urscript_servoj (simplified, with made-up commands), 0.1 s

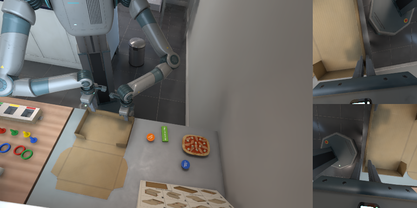R joints 49 27 -84 119 -128 95 27, 415 -72 874, 0 0 -100, 87 -49 0, 22. L joints 49 28 -79 100 53 -87 -50, 515 109 831, 0 0 -100, -87 49 0, 8. Torso joints 867. Base. Camera 1060 -5 1757, -52 29 -80, 34 93 12
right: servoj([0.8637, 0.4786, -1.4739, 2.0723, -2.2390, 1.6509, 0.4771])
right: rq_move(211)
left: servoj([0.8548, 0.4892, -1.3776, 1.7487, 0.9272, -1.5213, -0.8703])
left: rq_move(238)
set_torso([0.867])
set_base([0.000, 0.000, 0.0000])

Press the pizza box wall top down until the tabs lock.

right: servoj([0.8701, 0.4693, -1.4692, 2.0734, -2.2301, 1.6607, 0.4828])
right: rq_move(254)
left: servoj([0.8547, 0.4902, -1.3772, 1.7503, 0.9268, -1.5201, -0.8707])
left: rq_move(254)
